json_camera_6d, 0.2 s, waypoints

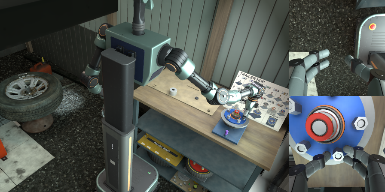R 674 138 1592, -6 78 62, 58 -48 66, 23, tips 0 -20 145, 12 20 146, -12 20 147. L -312 176 1964, -17 74 66, 72 54 -43, 30, tips 0 24 145, 12 -23 147, -12 -23 147. Base. Camera 2028, 6 -78 -62
{"right": {"position": [0.674, 0.138, 1.592], "rotation": [-0.813, -0.395, 0.428, 0.580, -0.479, 0.659], "gripper": 0.023, "thumb": [0.000, -0.020, 0.145], "index": [0.012, 0.020, 0.146], "middle": [-0.012, 0.020, 0.147]}, "left": {"position": [-0.312, 0.176, 1.964], "rotation": [0.670, -0.405, 0.622, 0.724, 0.543, -0.425], "gripper": 0.030, "thumb": [0.000, 0.024, 0.145], "index": [0.012, -0.023, 0.147], "middle": [-0.012, -0.023, 0.147]}, "base": [0.000, 0.000, 0.000]}

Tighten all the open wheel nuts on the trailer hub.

{"right": {"position": [0.674, 0.138, 1.592], "rotation": [-0.814, -0.394, 0.427, 0.579, -0.480, 0.660], "gripper": 0.025, "thumb": [0.000, -0.021, 0.145], "index": [0.012, 0.021, 0.147], "middle": [-0.012, 0.021, 0.147]}, "left": {"position": [-0.312, 0.176, 1.964], "rotation": [0.670, -0.406, 0.622, 0.724, 0.543, -0.426], "gripper": 0.030, "thumb": [0.000, 0.024, 0.146], "index": [0.012, -0.023, 0.147], "middle": [-0.012, -0.023, 0.147]}, "base": [0.000, 0.000, 0.000]}
